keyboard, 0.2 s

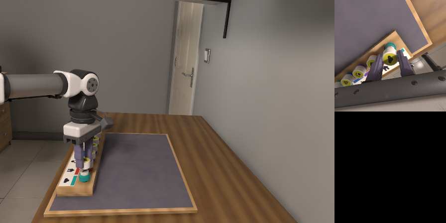R -207 354 651, 1 100 0, -28 1 -96, 32. Base. Camera 459, 2 28 96, 100 -9 0

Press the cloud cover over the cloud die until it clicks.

> x32
